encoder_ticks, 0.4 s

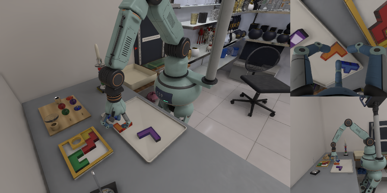R joints -6 34 108 -1 30 79, 478 55 50, 4 0 -100, 32 -95 1, 46, tips 0 -31 133, 27 16 132, -27 15 133. Torso joints 310. Base. Camera 696 496 542, -55 -61 -57, -74 68 -2
1974,2437,3281,2035,2389,2943,46,0,-31,133,27,16,132,-27,15,133,310,0,0,2048

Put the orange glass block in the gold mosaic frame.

1974,2447,3281,2037,2404,2926,46,0,-31,133,27,16,132,-27,15,133,310,0,0,2048
